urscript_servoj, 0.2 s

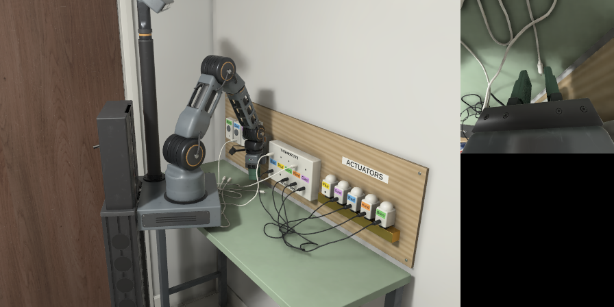R joints -40 26 125 -4 28 66, 347 232 80, 3 -2 -100, 38 92 -1, 27. Torso joints 576. Base. Camera 69 -1516 837, 9 93 -35, 99 -10 0
servoj([-0.6956, 0.4598, 2.1755, -0.0669, 0.4959, 1.1447])
rq_move(183)
set_torso([0.576])
set_base([0.000, 0.000, 0.0000])

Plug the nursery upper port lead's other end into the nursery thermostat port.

servoj([-0.6949, 0.4942, 2.1628, -0.0688, 0.4700, 1.1457])
set_base([0.000, 0.000, -0.0001])
